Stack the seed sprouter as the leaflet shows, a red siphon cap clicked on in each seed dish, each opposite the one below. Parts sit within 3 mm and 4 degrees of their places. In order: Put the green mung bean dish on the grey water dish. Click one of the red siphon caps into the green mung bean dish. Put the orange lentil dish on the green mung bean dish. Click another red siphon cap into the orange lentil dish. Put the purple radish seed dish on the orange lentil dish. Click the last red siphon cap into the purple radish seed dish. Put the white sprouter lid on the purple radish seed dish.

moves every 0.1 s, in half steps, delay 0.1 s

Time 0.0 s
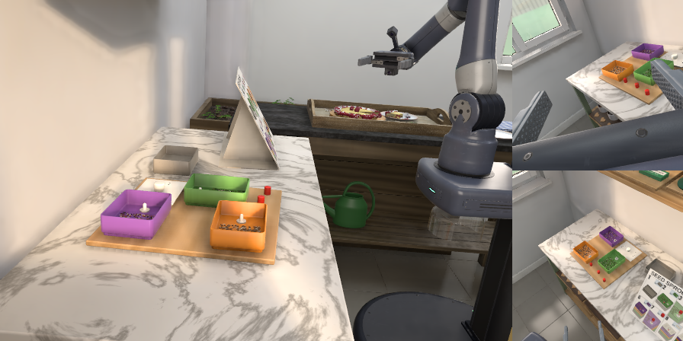C519 R592528589441507419419504559110e651464583

hold
B503502499
B510509498
B520518496
B529526495
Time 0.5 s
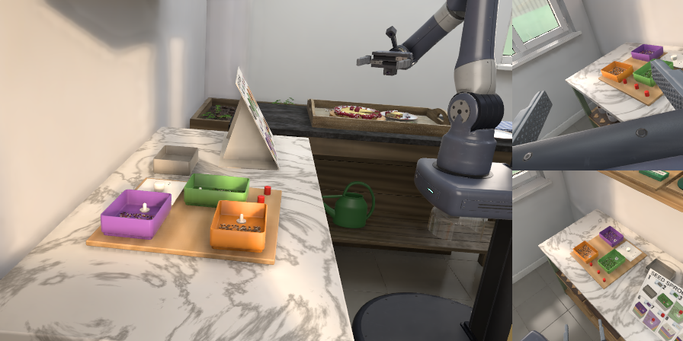C519 R590528587441507420420504559110e650464581

B536533493
B542538492
B546541491
B547541491
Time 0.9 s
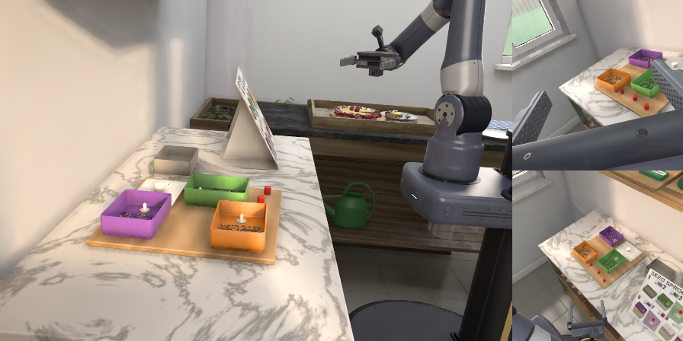C519 R574528574439507421421504561110e635464568

B546541491
B544539491
B538534492
B530526494
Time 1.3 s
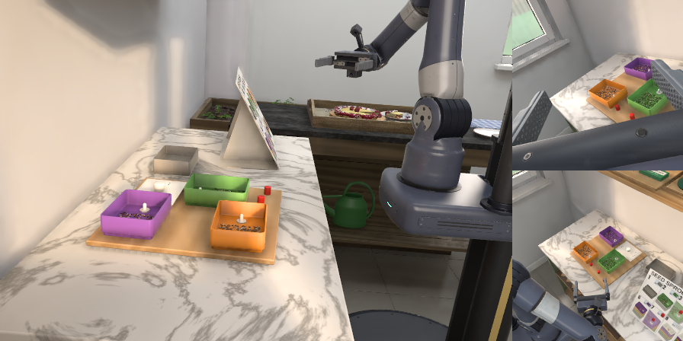C519 R554528559437507423423504563110e615464552

B521519496
B511511498
hold
hold
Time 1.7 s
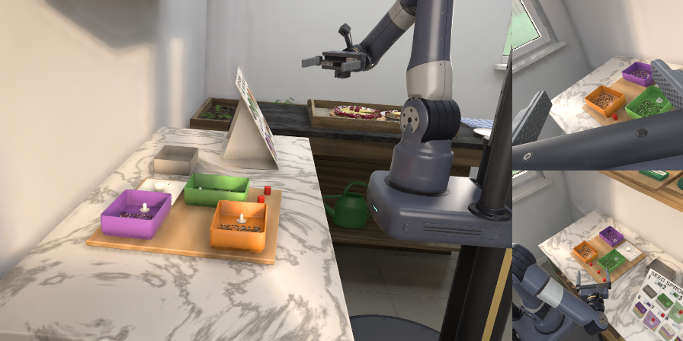C519 R546528553436507423423504564110e605464544

hold
hold
hold
E492500
E468501
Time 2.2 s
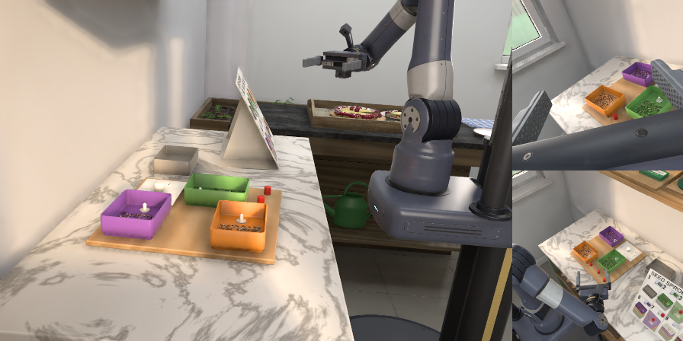C519 R547528554436507423423504564110e605464544

E436502
E409502
E399502
E411502
